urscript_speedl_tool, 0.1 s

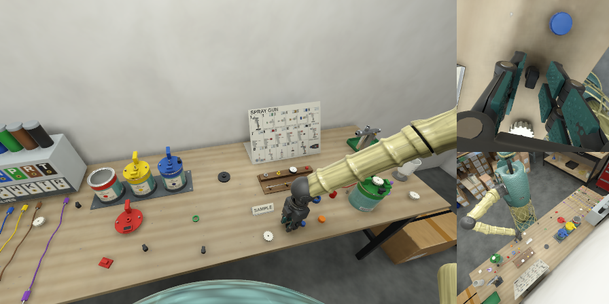R 255 782 401, 0 100 -1, 34 -1 -94, 28. Base. Camera 817, 0 68 73, 100 0 0

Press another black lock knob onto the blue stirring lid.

speedl(in_tool([0.002, 0.002, 0.006, 0.00, 0.00, 0.00]), a=5)
rq_move(191)
set_base([0.000, 0.000, 0.00])
